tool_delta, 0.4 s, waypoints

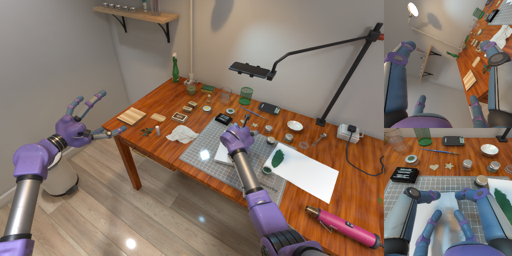R 271 725 705, 41 65 65, 36 54 -76, 56, tips 0 -39 179, 37 0 178, 0 37 178, -37 0 178. L -371 490 617, 43 7 90, 83 37 -42, 195, tips 0 110 179, 110 0 179, 0 -110 179, -110 0 179. Camera 785, 0 68 74, 100 0 0

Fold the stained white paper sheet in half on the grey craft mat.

R487514516501500499503t500499500i502500501m500502501r498500501 L500500500500500500500
